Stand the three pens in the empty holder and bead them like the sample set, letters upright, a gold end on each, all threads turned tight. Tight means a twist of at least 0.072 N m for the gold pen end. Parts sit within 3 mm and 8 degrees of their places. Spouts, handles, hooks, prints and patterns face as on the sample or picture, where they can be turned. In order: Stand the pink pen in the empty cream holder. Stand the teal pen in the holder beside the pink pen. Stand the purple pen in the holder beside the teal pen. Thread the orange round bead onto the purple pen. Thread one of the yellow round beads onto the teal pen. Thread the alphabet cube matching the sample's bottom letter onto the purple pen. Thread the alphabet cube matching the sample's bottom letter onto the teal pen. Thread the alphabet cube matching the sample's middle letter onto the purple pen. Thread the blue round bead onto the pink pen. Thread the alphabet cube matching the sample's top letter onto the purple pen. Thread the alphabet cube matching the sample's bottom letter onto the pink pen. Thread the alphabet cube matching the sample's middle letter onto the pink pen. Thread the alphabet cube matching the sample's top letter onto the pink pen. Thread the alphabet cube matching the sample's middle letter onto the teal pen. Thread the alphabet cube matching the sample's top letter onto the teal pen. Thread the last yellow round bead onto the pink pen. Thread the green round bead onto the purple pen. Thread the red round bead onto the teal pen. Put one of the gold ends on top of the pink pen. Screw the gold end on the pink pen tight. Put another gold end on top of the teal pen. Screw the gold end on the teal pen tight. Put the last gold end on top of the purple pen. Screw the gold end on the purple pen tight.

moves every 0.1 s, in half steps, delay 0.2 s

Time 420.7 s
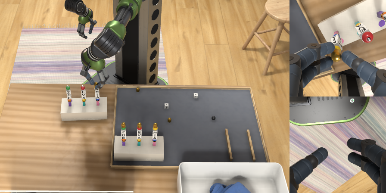C547 R428865716499600500438500421027t500477645i512522647m488522647e426729728 L461779534501600500406501535011t500514645i512487646m488486646e498719609

L500500498500376500500t500501500
L500502498500376500500t500501500
L500502498498376500500t500501500
L500500500496390501500t500496500i500504500m500505500
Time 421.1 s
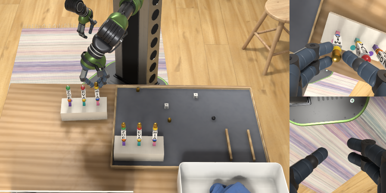C547 R428865716499600500438500421027t500477645i512522647m488522647e426729728 L461779533501600501409501459013t500515645i512485646m488485646e501724622

L500500500496432501500
L500500502498486502500t500495500i500504500m500505500
L499502504500548500500t500498500i500505500m500502500
L499502504500590500500t500501500i500505500m500500499
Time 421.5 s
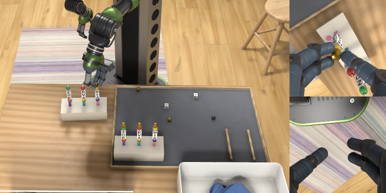C547 R428865716499600500438500421027t500477645i512522647m488522647e426729728 L461779533500600500446500416008t500513645i512488646m488488647e501726629

L499502504500612500500t500498499i500501499m500502499
L499502504500618500500t500494497i500502498m500505498
L497502504500620502500t500491497i500503498
L499502504502622502500t500493498
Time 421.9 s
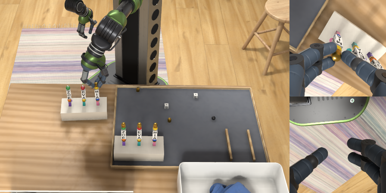C547 R428865716499600500438500421027t500477645i512522647m488522647e426729728 L461779534501600500411501455006t500513646i512490647m488489646e501726625

L499500504502622502500t500493498i500504499m500505499
L501500504502620500500t500493497i500505498m500506498
L501500504500620500500i500506498m500507498
L501500504500608500500t500495498i500504498m500505498
